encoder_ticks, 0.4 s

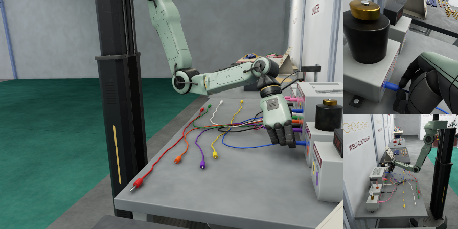R joints 29 14 92 -22 -80 77, 572 -337 31, 35 7 -93, -16 -98 -14, 0, tips 22 44 128, 25 67 130, 8 53 81, -13 50 71. Torso joints 687. Base. Camera 409 -1218 364, -23 94 -25, 97 23 -5
2380,2206,3100,1795,1133,2920,0,22,44,128,25,67,130,8,53,81,-13,50,71,687,0,0,2048

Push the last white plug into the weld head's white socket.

2379,2206,3104,1795,1130,2918,10,22,36,129,23,77,130,7,52,90,-13,48,79,687,0,0,2048
